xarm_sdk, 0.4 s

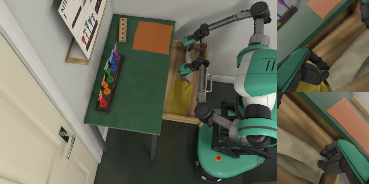R 420 -468 710, -13 -2 -99, 99 10 -13, 0, tips 18 42 123, 23 57 124, 5 48 126, -10 43 56, -22 42 51. L 423 -275 713, -11 -2 -99, -99 11 11, 0, tips 16 -35 124, 24 -49 125, 7 -48 125, -10 -43 56, -22 -42 51. Base. Camera 542 682 2293, 9 -44 -89, -99 -17 -2
right.set_servo_cartesian([420.3, -468.5, 709.5, -172.7, 0.5, 95.6])
right.set_gripper_position(0)
right.move_thumb(18.2, 42.1, 122.9)
right.move_index(23.0, 56.7, 124.1)
right.move_middle(5.2, 48.2, 125.5)
right.move_ring(-10.0, 43.2, 56.0)
right.move_little(-21.8, 41.6, 51.0)
left.set_servo_cartesian([422.6, -275.2, 713.0, 174.0, -2.0, -96.4])
left.set_gripper_position(0)
left.move_thumb(16.0, -34.5, 124.3)
left.move_index(24.3, -48.6, 125.2)
left.move_middle(6.9, -47.9, 125.1)
left.move_ring(-10.3, -43.1, 55.7)
left.move_little(-21.9, -42.0, 51.0)
base.move(0.0, 0.0, 0.0)

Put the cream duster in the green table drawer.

right.set_servo_cartesian([425.4, -468.5, 701.6, -170.4, 0.4, 95.6])
right.move_thumb(16.9, 50.7, 119.8)
right.move_index(22.6, 54.3, 123.3)
right.move_middle(5.1, 40.1, 121.0)
right.move_ring(-10.3, 42.8, 55.4)
right.move_little(-21.4, 41.5, 51.3)
left.set_servo_cartesian([428.8, -275.7, 704.8, 171.6, -2.2, -96.3])
left.move_thumb(16.5, -48.4, 119.9)
left.move_index(21.7, -40.1, 122.0)
left.move_middle(5.2, -41.8, 121.8)
left.move_ring(-10.6, -42.8, 55.7)
left.move_little(-21.3, -41.2, 51.4)
